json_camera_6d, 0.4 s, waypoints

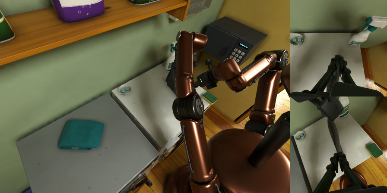R 279 -56 835, -23 22 95, 92 -28 29, 5. L 196 -212 945, -23 22 95, 92 -27 29, 6. Camera 842, 7 -60 -80
{"right": {"position": [0.279, -0.056, 0.835], "rotation": [-0.326, -0.935, 0.138, 0.917, -0.277, 0.287], "gripper": 0.005}, "left": {"position": [0.196, -0.212, 0.945], "rotation": [-0.322, -0.936, 0.142, 0.918, -0.272, 0.289], "gripper": 0.006}}

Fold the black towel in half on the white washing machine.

{"right": {"position": [0.200, -0.022, 0.801], "rotation": [-0.374, -0.920, 0.115, 0.891, -0.322, 0.320], "gripper": 0.000}, "left": {"position": [0.111, -0.175, 0.908], "rotation": [-0.373, -0.920, 0.120, 0.892, -0.321, 0.318], "gripper": 0.006}}
